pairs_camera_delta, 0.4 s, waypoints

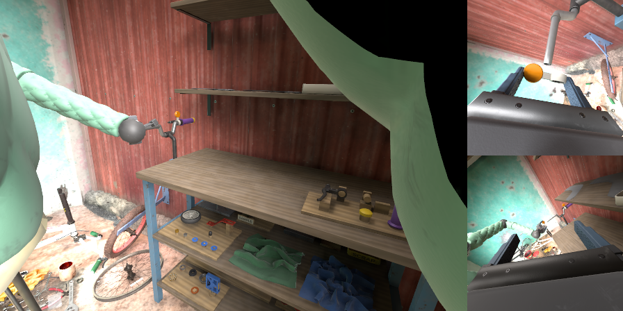R 229 -281 525, -73 -15 67, 65 14 74, 110. L -441 -115 970, -40 -14 91, 12 97 20, 80. Base. Camera 1183, 3 -96 -29

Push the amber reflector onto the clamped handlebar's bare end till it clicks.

R: position x=+0 y=+0 z=+0 rotation rx=+0.1 ry=+0.0 rz=+0.0 | L: position x=-37 y=-21 z=+33 rotation rx=+5.5 ry=+0.4 rz=+9.4 grip=-10 | base forward=+0 left=+0 turn_left=+0.0
